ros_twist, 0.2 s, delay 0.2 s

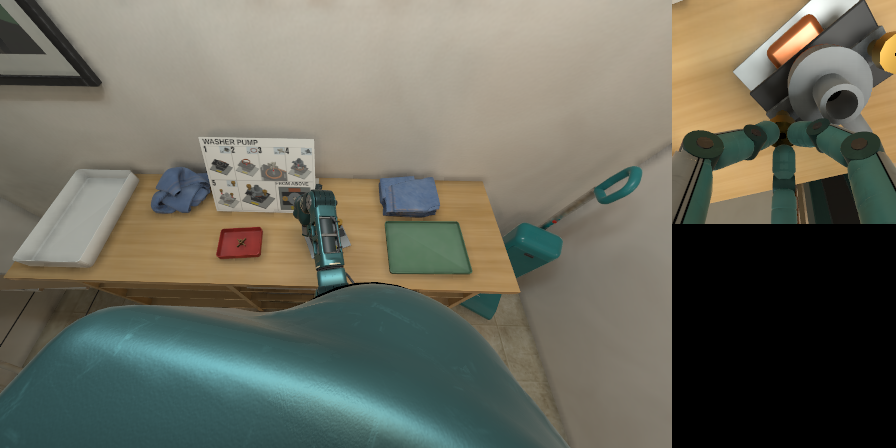R 443 281 116, 0 -1 -100, -41 -91 1, 9, tips 0 -13 152, 11 6 152, -11 7 152. Base. Camera 88 26 885, 46 21 -86, 41 -91 0

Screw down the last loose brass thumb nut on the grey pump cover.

twist: {linear: {x: 0.000, y: 0.000, z: 0.035}, angular: {x: -0.02, y: 0.01, z: 0.86}}
gripper: {position: 0.011}
thumb: {thumb_x: 0.000, thumb_y: 0.000, thumb_z: 0.000}
index: {index_x: 0.004, index_y: 0.004, index_z: 0.005}
middle: {middle_x: -0.001, middle_y: 0.000, middle_z: 0.005}
cmd_vel: {linear: {x: 0.000, y: 0.000}, angular: {z: 0.00}}
